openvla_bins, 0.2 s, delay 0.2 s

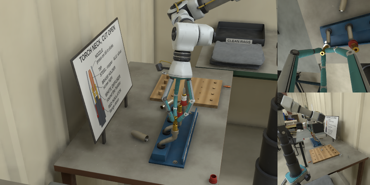R 129 90 1283, -8 98 20, 85 -4 52, 10, tips 0 -12 199, 9 5 198, -9 5 199. Base. Camera 869, -2 -88 -48

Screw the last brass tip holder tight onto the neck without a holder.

128 126 127 128 128 128 0 128 128 128 129 128 128 128 128 128 128 128 128
